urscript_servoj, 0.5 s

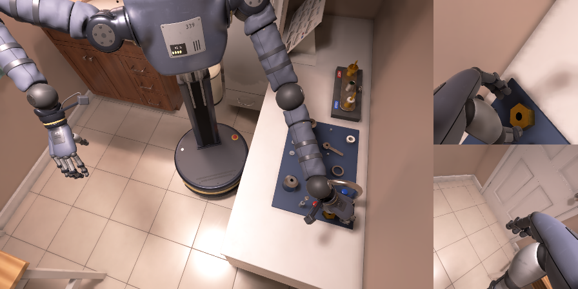R joints 22 122 -52 138 51 -23 61, 351 -409 323, 0 0 -100, 100 0 0, 96, tips 15 -12 123, 21 106 124, 4 106 125, -13 107 122, -28 104 102. L joints 44 16 -26 37 -8 -63 58, 664 393 61, -13 12 -98, -69 -72 0, 54, tips 15 -12 125, 24 -81 126, 6 -81 125, -10 -40 66, -21 -39 60. Torso joints 834. Base. Camera 800 0 1011, -49 3 -87, 21 97 -8
servoj([0.3920, 2.1345, -0.9106, 2.4038, 0.8937, -0.3999, 1.0690]) # right
rq_move(0) # right
set_thumb([0.015, -0.012, 0.123]) # right
set_index([0.021, 0.106, 0.124]) # right
set_middle([0.004, 0.106, 0.125]) # right
set_ring([-0.013, 0.107, 0.122]) # right
set_little([-0.028, 0.104, 0.102]) # right
servoj([0.7753, 0.2751, -0.4543, 0.6538, -0.1450, -1.0993, 1.0200]) # left
rq_move(112) # left
set_thumb([0.015, -0.012, 0.125]) # left
set_index([0.024, -0.081, 0.126]) # left
set_middle([0.006, -0.081, 0.125]) # left
set_ring([-0.010, -0.040, 0.066]) # left
set_little([-0.021, -0.039, 0.060]) # left
set_torso([0.834])
set_base([0.000, 0.000, 0.0000])

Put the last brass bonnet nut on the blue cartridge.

servoj([0.3900, 2.1335, -0.9090, 2.4021, 0.8949, -0.3998, 1.0680]) # right
servoj([0.7591, 0.2630, -0.4555, 0.6153, -0.1544, -1.0556, 1.0445]) # left
rq_move(111) # left
